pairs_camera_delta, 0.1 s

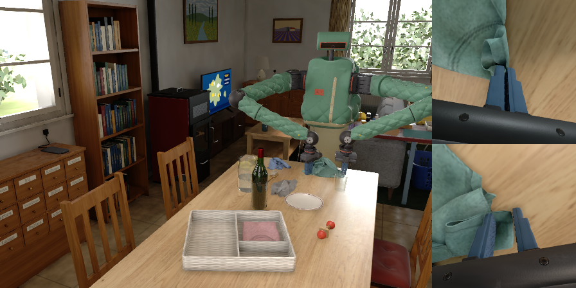R 548 167 2137, 1 95 30, -79 19 -59, 24. L 738 165 2077, 0 96 30, 96 7 -26, 2. Base. Camera 811, 0 -95 -30

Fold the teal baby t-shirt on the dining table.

R: position x=+2 y=+3 z=+3 rotation rx=-0.3 ry=-0.1 rz=+0.4 grip=-5 | L: position x=+0 y=+0 z=+0 grip=-2
